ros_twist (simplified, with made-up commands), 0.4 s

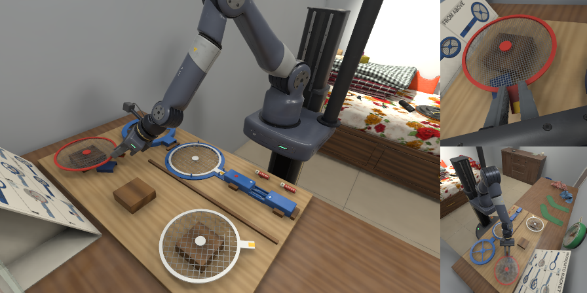R 591 -281 69, 47 -60 -65, -79 -62 -1, 17. Camera 854 336 528, -65 -51 -57, -65 76 6

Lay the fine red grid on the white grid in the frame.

twist: {linear: {x: -0.108, y: 0.137, z: 0.036}, angular: {x: 0.00, y: 0.00, z: -0.24}}
gripper: {position: 0.000}
